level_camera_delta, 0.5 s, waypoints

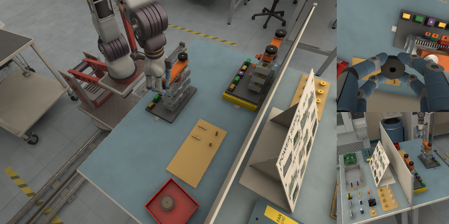R -71 511 473, 0 100 0, 35 0 94, 14, tips 19 -15 145, 18 15 145, -18 14 145, -18 -15 145. Camera 766, -7 82 57, 100 8 0

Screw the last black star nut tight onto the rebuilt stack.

R523470567500402500486t499514494i500478490m500480491r500522490
